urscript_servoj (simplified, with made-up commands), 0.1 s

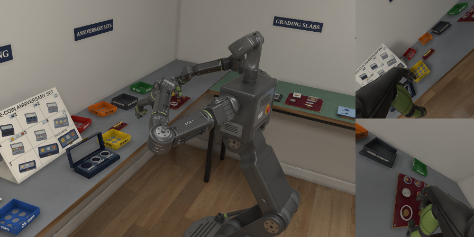R joints 94 46 -106 91 -126 64 -105, 602 -271 78, 1 -3 -100, 95 -31 2, 34, tips 15 13 109, 15 81 111, 6 43 74, -10 40 66, -22 39 60. L joints 59 76 -38 138 70 -90 55, 381 279 202, -1 0 -100, -100 0 1, 77, tips 15 -1 125, 24 -93 125, 6 -93 126, -10 -40 66, -22 -39 60. Torso joints 420. Base. Camera -520 1438 944, 48 -76 -45, -83 -56 6
right: servoj([1.6333, 0.7982, -1.8421, 1.5799, -2.1946, 1.1139, -1.8275])
right: rq_move(166)
right: set_thumb([0.015, 0.013, 0.109])
right: set_index([0.015, 0.081, 0.111])
right: set_middle([0.006, 0.043, 0.074])
right: set_ring([-0.010, 0.040, 0.066])
right: set_little([-0.022, 0.039, 0.060])
left: servoj([1.0249, 1.3200, -0.6591, 2.4067, 1.2210, -1.5709, 0.9612])
left: rq_move(52)
left: set_thumb([0.015, -0.001, 0.125])
left: set_index([0.024, -0.093, 0.125])
left: set_middle([0.006, -0.093, 0.126])
left: set_ring([-0.010, -0.040, 0.066])
left: set_little([-0.022, -0.039, 0.060])
set_torso([0.420])
set_base([0.000, 0.000, 0.0000])

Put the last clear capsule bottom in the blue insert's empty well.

right: servoj([1.5839, 0.8260, -1.8500, 1.5544, -2.2165, 0.9980, -1.8888])
right: rq_move(167)
right: set_index([0.015, 0.080, 0.110])
right: set_little([-0.021, 0.039, 0.060])
left: set_index([0.024, -0.092, 0.125])
left: set_little([-0.022, -0.039, 0.059])
